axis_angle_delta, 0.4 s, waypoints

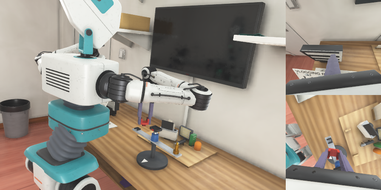R 313 -182 176, 0 0 -100, 75 -66 0, 41. L 507 318 330, 67 2 -74, 0 -100 -3, 0. Base. Camera -539 -774 600, 78 57 -26, 60 -79 9

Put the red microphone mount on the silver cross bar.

right position: -2.6 4.1 -0.9; rotation: 0.02 0.00 1.00 25.3; gripper: 3.1
left position: 0.0 0.0 0.0
base: 0.0 0.0 0.0
